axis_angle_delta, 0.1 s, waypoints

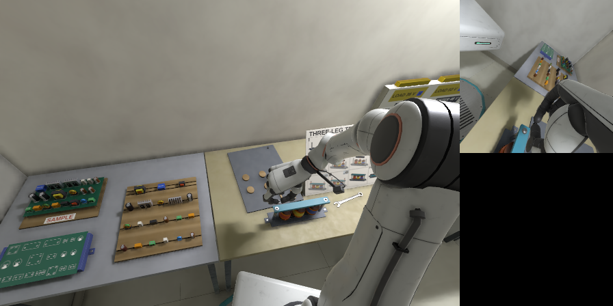R 461 81 146, 0 0 -100, -33 95 0, 0, tips 25 51 155, 26 78 157, 9 64 89, -15 61 80, -31 59 72. Base. Camera 19 174 859, 67 15 -73, 22 -98 0

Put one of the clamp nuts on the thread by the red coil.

position: 0.0 0.0 -1.8; rotation: -0.12 0.71 -0.69 0.5; thumb: 0.1 0.5 -0.3; index: 0.1 -0.6 -0.3; middle: 0.0 0.0 0.0; ring: 0.0 0.0 0.0; little: 0.1 -0.1 0.0
base: 0.0 0.0 0.0
